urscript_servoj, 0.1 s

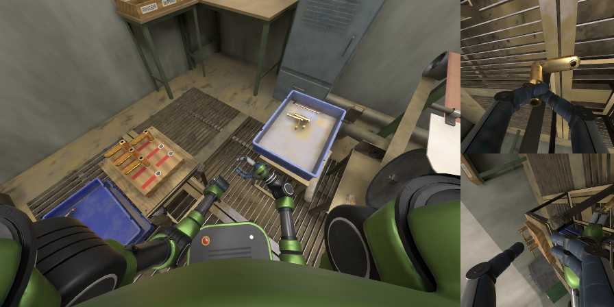R joints 9 -24 110 116 -56 91, 449 -73 606, 52 79 -32, -45 -6 -89, 40, tips 0 -29 146, 12 28 146, -12 28 146. L joints -32 2 70 -27 -92 -12, 442 92 299, 41 3 -91, -51 83 -20, 0, tips 0 11 144, 12 7 140, -12 -15 146. Torso joints 292. Base. Head -4 58. Camera 101 -5 1284, 53 -4 -85, -7 -100 0
servoj([0.1506, -0.4120, 1.9128, 2.0328, -0.9773, 1.5957]) # right
rq_move(174) # right
set_thumb([0.000, -0.029, 0.146]) # right
set_index([0.012, 0.028, 0.146]) # right
set_middle([-0.012, 0.028, 0.146]) # right
servoj([-0.5626, 0.0322, 1.2198, -0.4783, -1.6064, -0.2180]) # left
rq_move(255) # left
set_thumb([0.000, 0.011, 0.144]) # left
set_index([0.012, 0.007, 0.140]) # left
set_middle([-0.012, -0.015, 0.146]) # left
set_torso([0.292])
set_base([0.000, 0.000, 0.0000])
set_head([-0.0700, 1.0124])

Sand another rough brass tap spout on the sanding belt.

servoj([0.1845, -0.3841, 1.7920, 2.0628, -0.9727, 1.6167]) # right
rq_move(173) # right
servoj([-0.5738, 0.0147, 1.3094, -0.4189, -1.6514, -0.2259]) # left
set_thumb([0.000, -0.015, 0.130]) # left
set_index([0.012, 0.016, 0.135]) # left
set_middle([-0.012, 0.017, 0.129]) # left
set_base([0.000, 0.000, -0.0005])
set_head([-0.0714, 1.0120])
